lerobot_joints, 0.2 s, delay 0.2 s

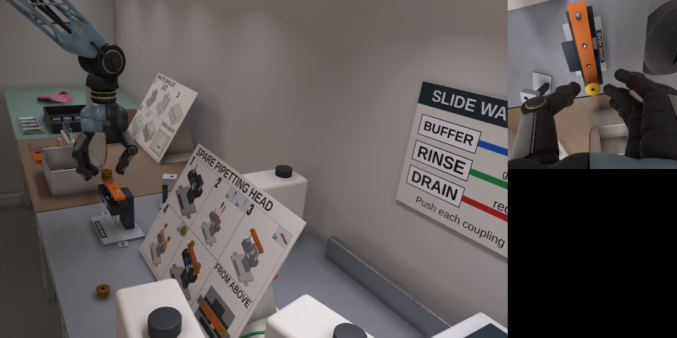R joints 29 38 43 106 -34 49 -144, 695 38 158, 0 0 -100, -100 7 0, 41, tips 0 -33 175, 30 47 178, 0 30 178, -30 46 178. Torso joints 477. Camera 636 -1048 592, 38 85 -37, 92 -37 8
{"j1.pos": 28.7, "j2.pos": 38.2, "j3.pos": 43.1, "j4.pos": 106.4, "j5.pos": -34.0, "j6.pos": 49.3, "j7.pos": -144.5, "grip.pos": 27, "thumb_x.pos": 0.0, "thumb_y.pos": -33.5, "thumb_z.pos": 175.4, "index_x.pos": 30.3, "index_y.pos": 46.5, "index_z.pos": 178.0, "middle_x.pos": 0.0, "middle_y.pos": 30.4, "middle_z.pos": 177.8, "ring_x.pos": -30.3, "ring_y.pos": 46.4, "ring_z.pos": 178.2, "t1.pos": 477.1}

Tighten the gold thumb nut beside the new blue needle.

{"j1.pos": 31.4, "j2.pos": 40.4, "j3.pos": 47.4, "j4.pos": 106.1, "j5.pos": -37.8, "j6.pos": 51.4, "j7.pos": -161.3, "grip.pos": 27, "thumb_x.pos": 0.0, "thumb_y.pos": -33.2, "thumb_z.pos": 175.4, "index_x.pos": 30.3, "index_y.pos": 46.2, "index_z.pos": 178.0, "middle_x.pos": 0.0, "middle_y.pos": 31.0, "middle_z.pos": 177.9, "ring_x.pos": -30.3, "ring_y.pos": 46.1, "ring_z.pos": 178.3, "t1.pos": 477.1}
